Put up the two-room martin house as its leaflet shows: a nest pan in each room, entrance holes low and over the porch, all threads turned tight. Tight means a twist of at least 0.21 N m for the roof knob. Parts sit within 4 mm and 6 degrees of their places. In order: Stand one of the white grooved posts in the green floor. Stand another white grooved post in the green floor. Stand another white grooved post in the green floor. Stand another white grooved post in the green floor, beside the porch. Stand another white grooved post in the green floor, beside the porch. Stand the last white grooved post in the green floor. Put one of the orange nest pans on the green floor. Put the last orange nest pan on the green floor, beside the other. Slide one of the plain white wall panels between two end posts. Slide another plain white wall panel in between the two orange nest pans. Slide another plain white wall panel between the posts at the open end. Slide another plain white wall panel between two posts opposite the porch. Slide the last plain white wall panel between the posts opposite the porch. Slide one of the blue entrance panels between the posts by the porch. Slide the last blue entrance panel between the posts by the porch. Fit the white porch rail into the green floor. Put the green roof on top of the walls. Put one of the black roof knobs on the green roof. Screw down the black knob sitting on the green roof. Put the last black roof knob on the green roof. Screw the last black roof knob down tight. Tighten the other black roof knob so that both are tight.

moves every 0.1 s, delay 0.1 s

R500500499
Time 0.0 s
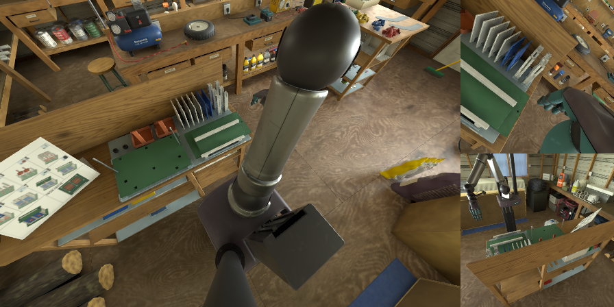C562 R543641387500600500446500584096t515488623i521606624m504606625r487607622l472604602e535530306 E467562

E510498
E536494
R500499499 E569488
E596483
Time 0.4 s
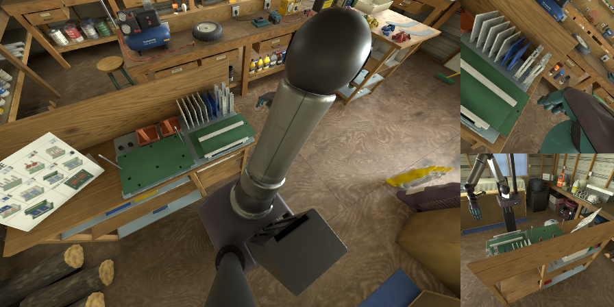C561 R550641385500600500450500586096t515488623i521606624m504606625r487607622l472604602e538530305 E470561

E607481
E596483
E566488
hold
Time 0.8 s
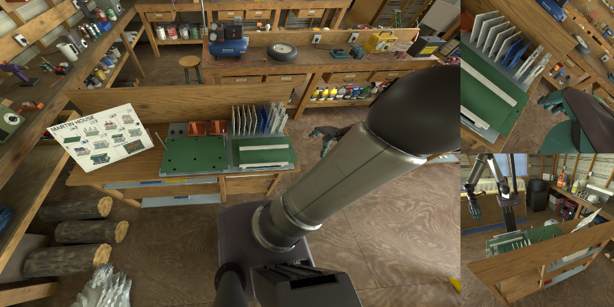C557 R606642354500600500488500599096t515488623i521606624m504606625r487607622l472604602e563531285 E493557

hold
hold
hold
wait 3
B507498497
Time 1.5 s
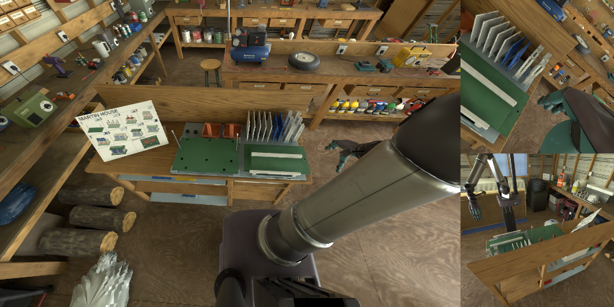C556 R620643341500600500500500600096t515488623i521606624m504606625r487607622l472604602e569532277 E500556

B521494492
B537490487
B546488483
B545488483
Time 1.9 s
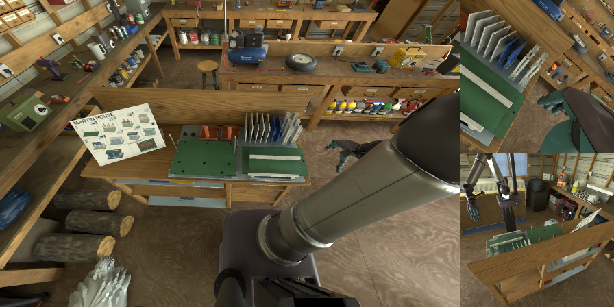C555 R620642341500600500501500600096t515488623i521606624m504606625r487607622l472604602e570532279 E500556

B535491487
B518495493
hold
hold
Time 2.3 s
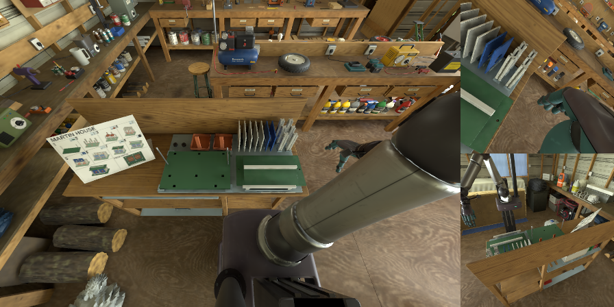C556 R620643340500600499500501600096t515488623i521606624m504606625r487607622l472604602e569532275 E500556

hold
hold
hold
hold
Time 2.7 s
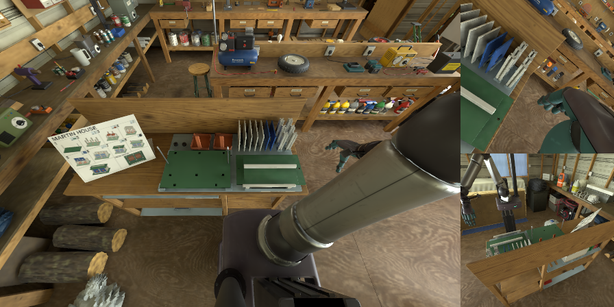C556 R620643341500600500500500600096t515488623i521606624m504606625r487607622l472604602e569532278 E500556

hold
hold
R500500499
R500504499e500504500
R499511499e500511500
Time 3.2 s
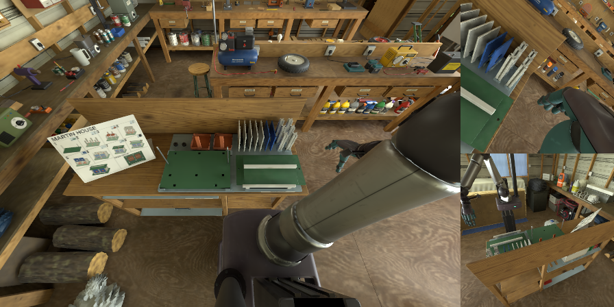C556 R620643341500600500500500600096t515488623i521606624m504606625r487607622l472604602e569532277 E500556

R499518499e500519500
R499525499e501524501
R500530500e503527501
R500531500e503528501
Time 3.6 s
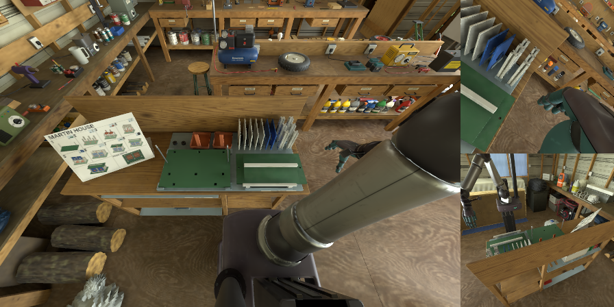C556 R620643341500600500500500600096t515488623i521606624m504606625r487607622l472604602e570533278 E500556

R500530499e502528501
R499527499e501527500
R499526499e500526500
R499525499e500526500
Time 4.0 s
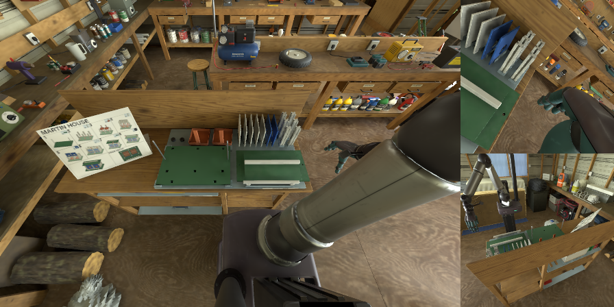C556 R620645341500600500500500600096t515488623i521606624m504606625r487607622l472604602e571532278 E500556

R499525499e500526500
R499524499e499525500
R500523500e499525500
R500524500e500525500
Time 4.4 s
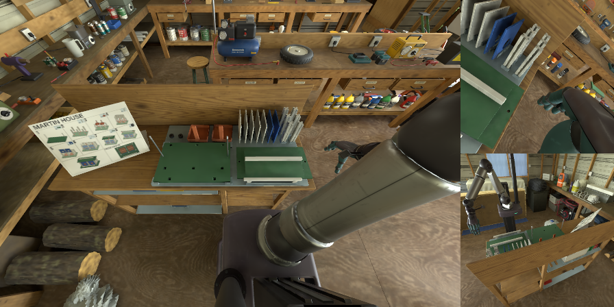C556 R620645341500600500500500600096t515488623i521606624m504606625r487607622l472604602e571532278 E500556

R500524500e500525500
R499524499e500525500
R499521499e497524499
R499515499e496520498
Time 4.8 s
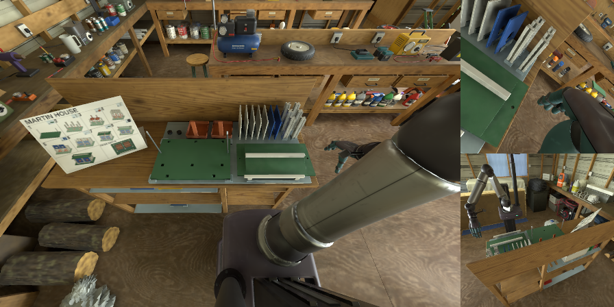C556 R620645341500600500500500600096t515488623i521606624m504606625r487607622l472604602e570532278 E500556

R500507499
hold
hold
hold
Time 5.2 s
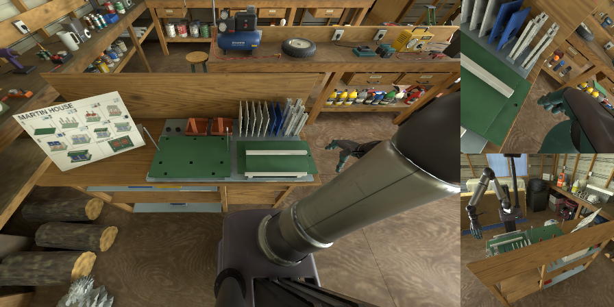C556 R620643341500600500500500600096t515488623i521606624m504606625r487607622l472604602e569532277 E500556

hold
hold
Rr500497501
Ri501500500m501500500r500476499l501488505
Ri502500500m502500500r501442481l505457504
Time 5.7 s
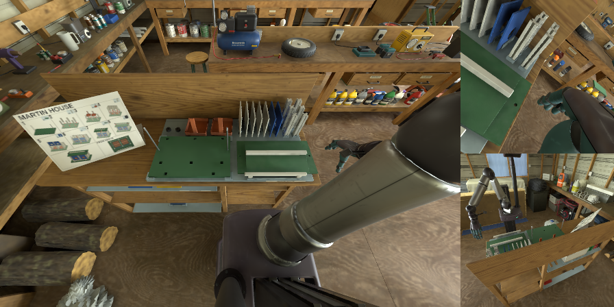C556 R620643341500600500500500600096t515488623i521606624m504606625r487604622l472604603e569532277 E500556

Ri502500500r502442455l507438480
Rr503465451l505452456
Rl502481459
Rl500499478
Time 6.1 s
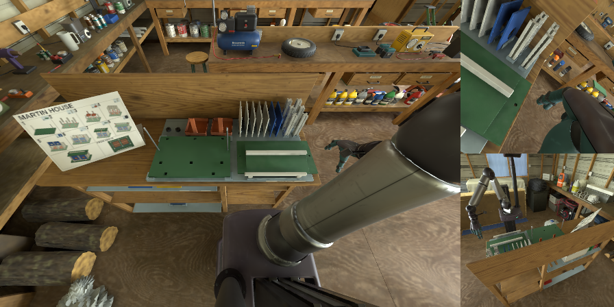C556 R620643341500600500500500600096t515488623i523605624m506606625r490541580l478539583e569532277 E500556

Rr500500495l501501493
R499499501500499500500t500508501i500489501m500492500r500501496l501501496
R496496506500495499500t500512501i500485501m500488500
R493493513500490497500t500514501i501487500m500488500l500500499
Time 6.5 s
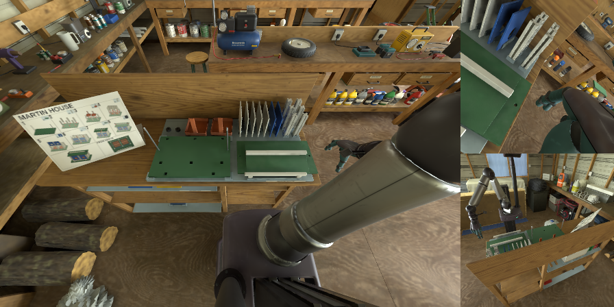C556 R620643341500600500500500600092t515493624i523598626m506601625r490540567l479539560e569532277 E500556

R489489520501484495500t500512500i501489500m500488500
R486487525501480494500t500513500i500488500m500488500
R484485527501478494500t500513500i500488500m500488500
R484485528502478494500t500512500i500488500m501488500
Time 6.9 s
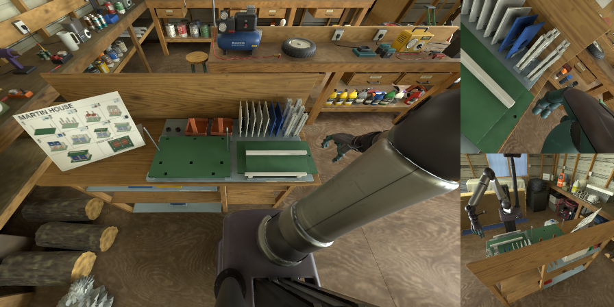C556 R616639348506600501481500598059t515510624i524581625m506585625r490540566l479539560e569532278 E500556

R485485528502478494500t500510500i500495500m501489500
R485486527503477495500t500502500i500496500m500495500
R484486528503477495500t500502500m500496500
R484487528503478495500t500502500i500497500
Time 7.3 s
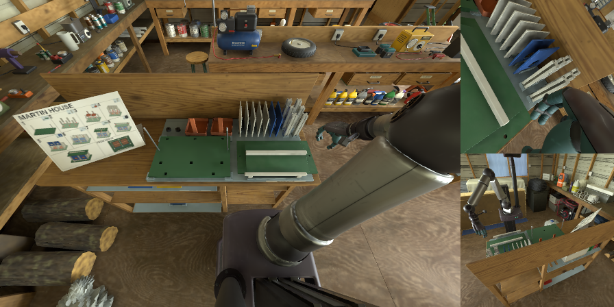C556 R611634358512599506455500589039t515519624i524573625m506574625r490540566l479539560e569532281 E500556

R484488528504478495500t500501500i500499500
R485489528504478495500t500502500
R485490528505477496500
R485491529505477496500
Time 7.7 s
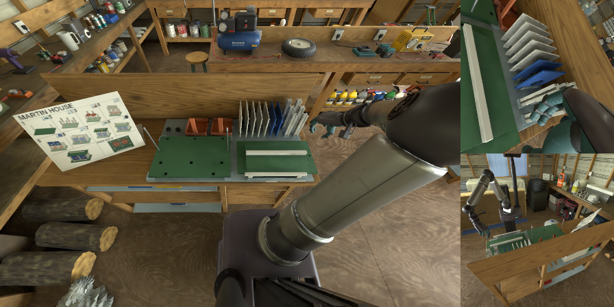C556 R607631367515598512435500576036t515521625i524571625m507572625r490540566l479539560e572534284 E500556

R485492529505478496500
R484493529505478496500
R484494529506478497500
R485495529506477497500
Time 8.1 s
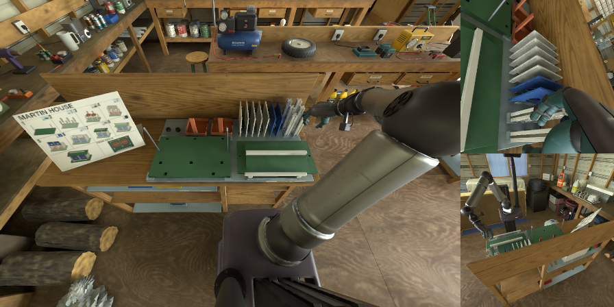C556 R601627379515596523415500553035t515522625i524571625m507572625r490540566l479539560e575537289 E500556

R485495530506477498500
R485496529506478498500
R485497528506479498500
R486498527506479498500
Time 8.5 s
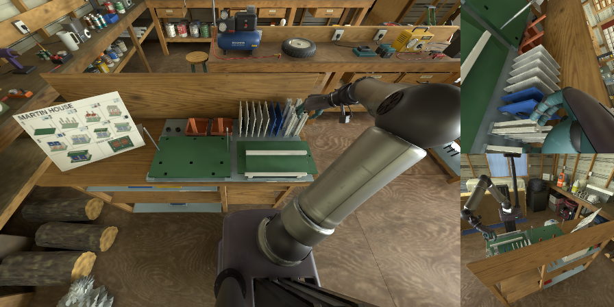C556 R596626389510594532405500531035t515522625i524571625m507572625r490540566l479539560e580542296 E500556

R487498525506481499500
R489500522505483500500
R491503518504488500500
R493506513502492500500
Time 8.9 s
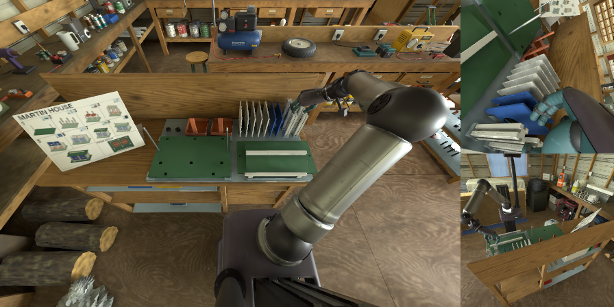C556 R591626399502591541400500506035t515522625i524571625m507572625r490540566l479539560e584548303 E500556

R496505507501496500500
hold
hold
hold
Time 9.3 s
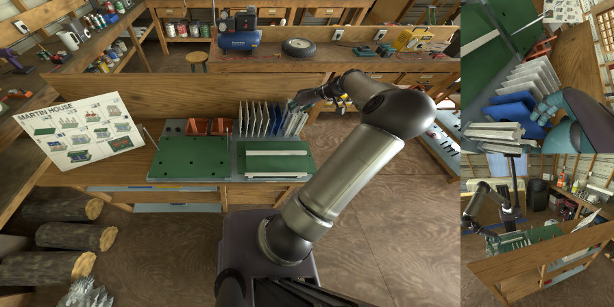C556 R590627402500591542400500501035t515522625i524571625m507572625r490540566l479539560e586551307 E500556

hold
hold
hold
R499499498
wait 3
R500508500
R500518500
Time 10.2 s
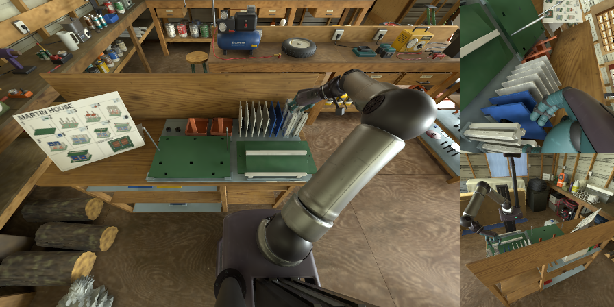C556 R589627402500591542400500501035t515522625i524571625m507572625r490540566l479539560e586551306 E500556

R500524500500499500500
R500522500
R500519499
R499517499
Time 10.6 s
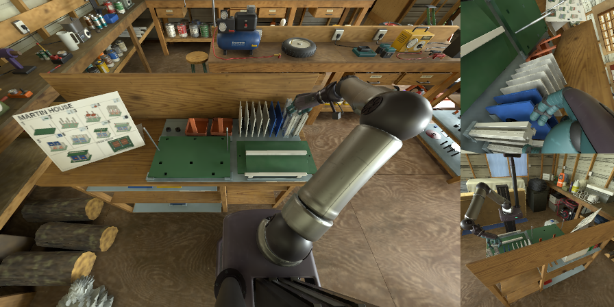C556 R590634403500591542400500500035t515522625i524571625m507572625r490540566l479539560e587554308 E500556

R499511499
R499506499
hold
hold
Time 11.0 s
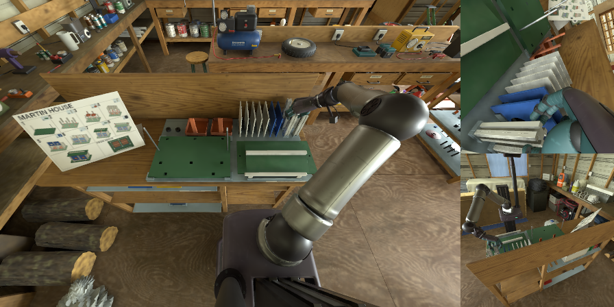C556 R589639403500591542400500500035t515522625i524571625m507572625r490540566l479539560e588555309 E500556

R500499499
Rt500505500i500495500m500495500
hold
Rt500505500i500495500m500495500
Rt500505500i500495500m500495500
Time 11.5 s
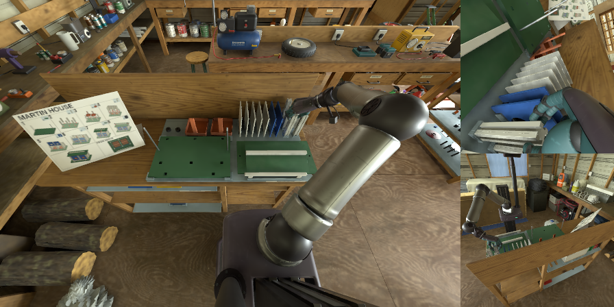C556 R590639403500591542400500500030t515524625i524569626m507569625r490540566l479539560e589555309 E500556

Rt500505500i500495500m500495500
Rt500501500i500499500m500499500
Rt501509497i499497498m499497498r500500499l500500499
Rt501516495i499493498m499494497r500500497l500500497
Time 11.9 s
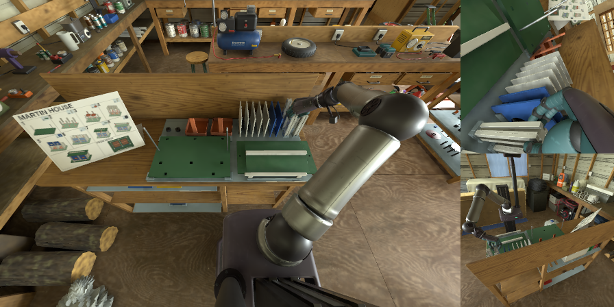C556 R590639403500591542400500500022t515527625i524564626m507564626r490540566l479539560e589555309 E500556

R499497499t502521493i498490497m499491496l501500497
R499488499r500500497
R499476498i498489497m500490496r500500497l501501498
R500463493r500500497l501500498
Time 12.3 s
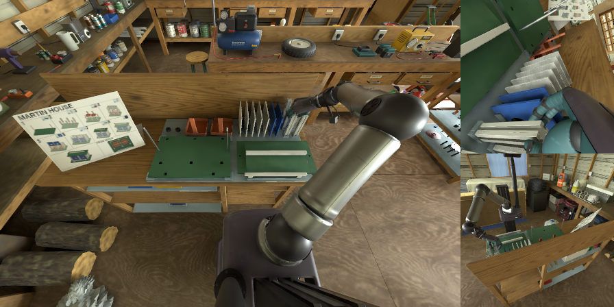C556 R589638403500591542400500500020t515530624i523564625m506564625r490540563l479539557e588555309 E500556

R500456485r500500497l500500498
R496457469500500501500t501519494r500500497l500500498e484473473
R489464456499500502500
R470476460498500502500r500501497l500501498
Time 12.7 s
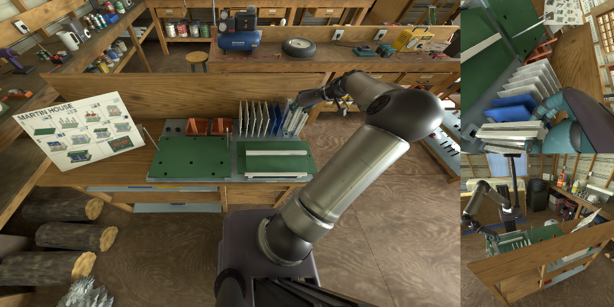C556 R589625398500591542400500500020t515529624i523564626m506564625r490540560l479539554e585548303 E500556

R451487473497500502500
R436495488497500503500
R431498495497500503500r499501499l500501499
R430499497497500503500
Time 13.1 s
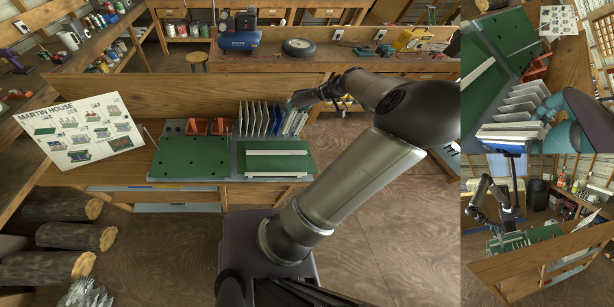C556 R575619388498592540400497500020t515529624i523564626m506564625r491541557l479540552e576539294 E500556

R430499497
R430499497498500502500r500502499l500501500
R430499497498499503500
R430499498498499503500
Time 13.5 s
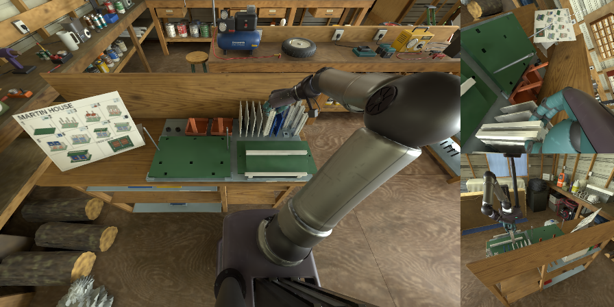C556 R551619387495593537400495500020t515529624i523564626m506564625r490542556l478541551e568535292 E500556

R430499498498500503500
R430499499498500502500
R430500499498500503500
R431501501498500503500
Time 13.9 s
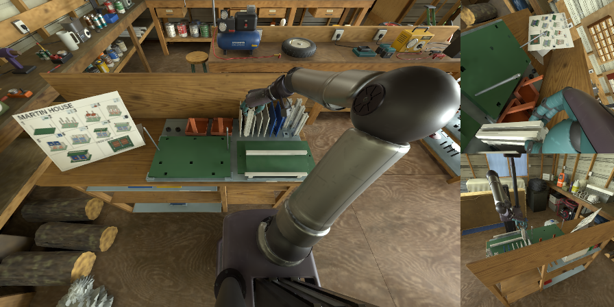C556 R526619387492594534400492500020t515529624i523564626m506564625r490543556l478542551e563534293 E500556

R431502502498500503500
R431503504498500503500
R431504505498500503500
R432506507498500503500
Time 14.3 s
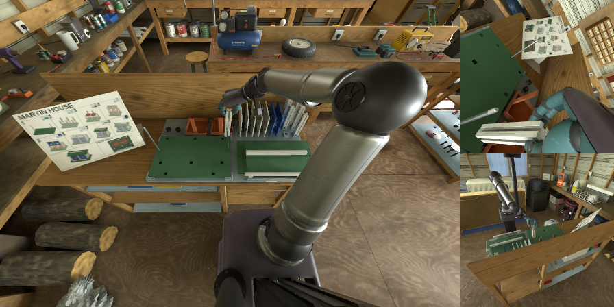C556 R502619388489594531401489500020t515529624i523564626m506564625r490543556l478542551e558536299 E500556

R432506509498500503500
R432507510e471515530
R432507510498500503500e467517529
R432507510
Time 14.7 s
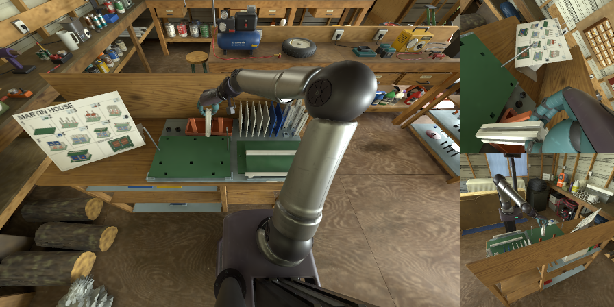C556 R478622391487595528401486501020t515529624i523564626m506564625r490543556l478542551e550540309 E500556

R433507510498500503500
R433506510498499503500
R434507510
R433507510499500503500
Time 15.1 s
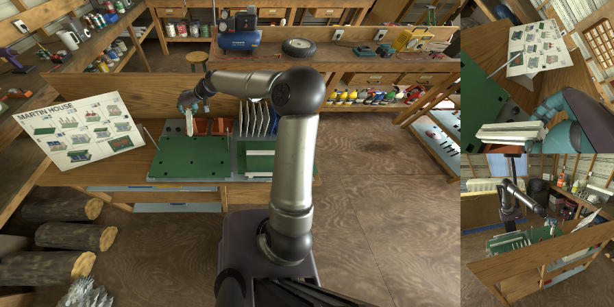C556 R454625395484595525401483501020t515529624i523564626m506564625r490543556l478542551e538547318 E500556

R435507510499500503500
R442508509499500503500
R452510507499500502500
R469514504
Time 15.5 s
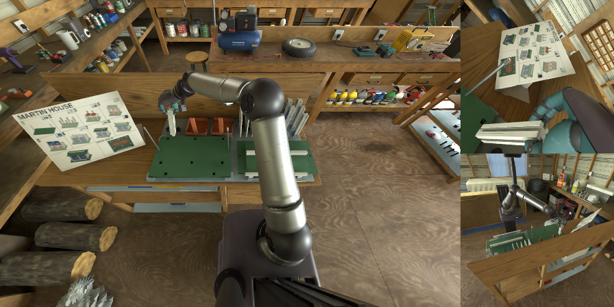C556 R431628399481595523402480501020t515529624i523564626m506564625r490543556l478542551e523558325 E500556

R485516502
R496512501
hold
R501501499
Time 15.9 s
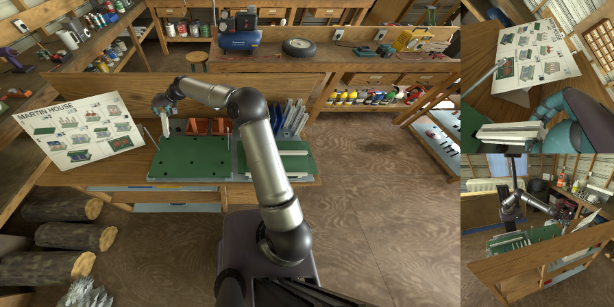C556 R423633400480595522402480501020t515529624i523564626m506564625r490543556l478542551e517564328 E500556

hold
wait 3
R502498499
hold
R503498499
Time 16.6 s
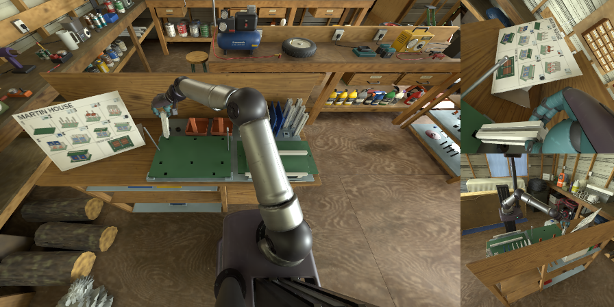C556 R423634400480595523402479501020t515529624i523564626m506564625r490543556l478542551e517564329 E500556

hold
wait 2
Rt501518494l501499503
hold
Ri499490497
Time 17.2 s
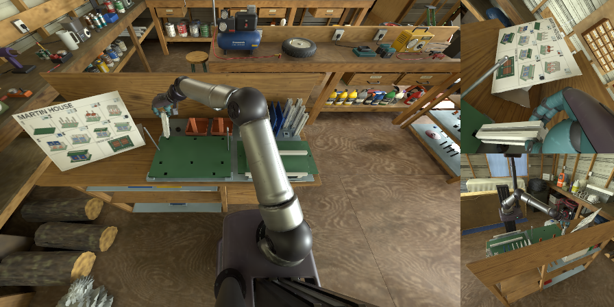C556 R423633400480595523402479501020t515529624i523564626m506564625r490543556l478542552e518564329 E500556

Rl501499502
hold
hold
Rl501499501
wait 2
R499502496500501500500
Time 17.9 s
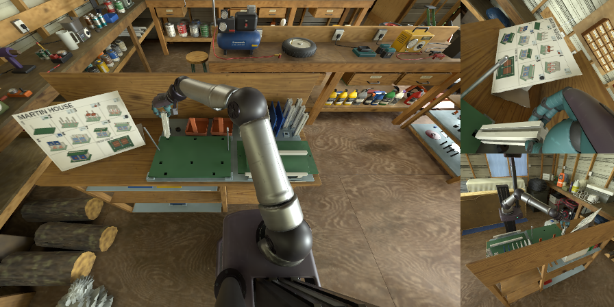C556 R423633400480595523402479501020t514529624i523564625m506564625r490543556l479539555e518564329 E500556

R498505494
R498506494500501500500
R500504497500501500500
R503502501
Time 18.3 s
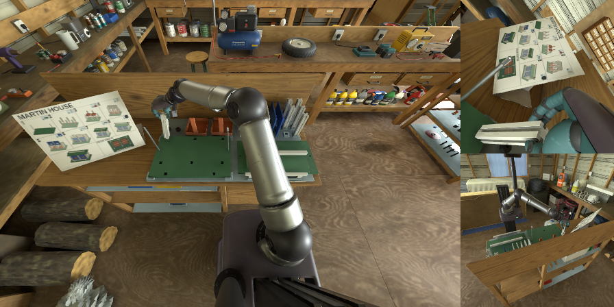C556 R422635399480595523402479502020t514529624i523564625m506564625r490543556l479539555e517564328 E500556

R505502502
R500500498503500497500
R494499491507500493500
R487499484510500490500
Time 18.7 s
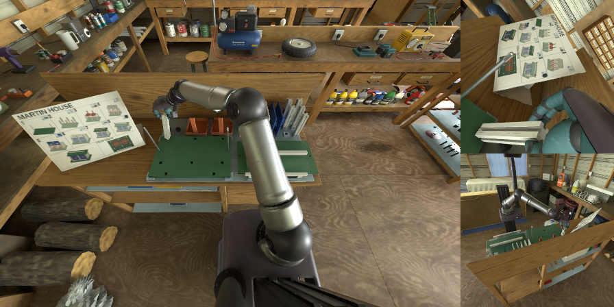C556 R423636400481595523402480502020t514529624i523564625m506564625r490543556l479539555e517564328 E500556

R485500482511500489500
R486500483511500490500
R487502485510500491500
R491503489
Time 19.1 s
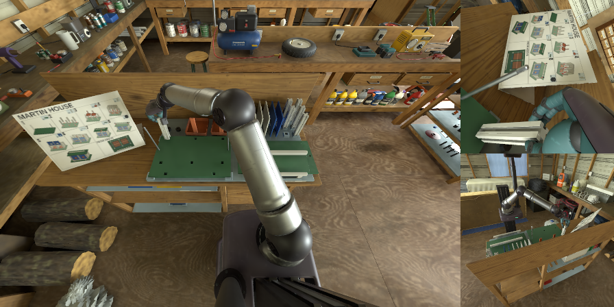C556 R418637395494593536400493500020t514529624i523564625m506564625r490543556l479539555e509560321 E500556

R495504493503500497500
R500505497
R501504498
hold
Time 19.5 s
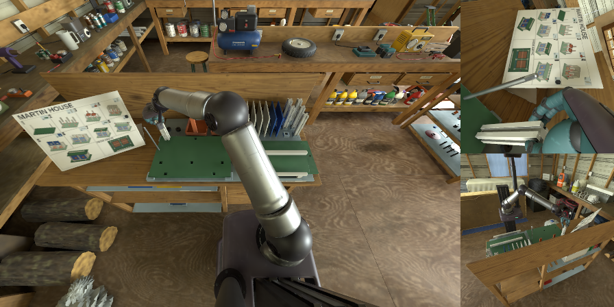C556 R416638393498592540400497500020t514529624i523564625m506564625r490543556l479539555e505559318 E500556

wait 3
Rt501509497i499495498m500495498l500499501
Rt501500500i500500501m500499500l500500501
R501500499t500498500i500502500m500502500l500501500
Rt500497500i500504500m500504500l500501499
Rt500494500i500508499m500507500r500499502l500500501
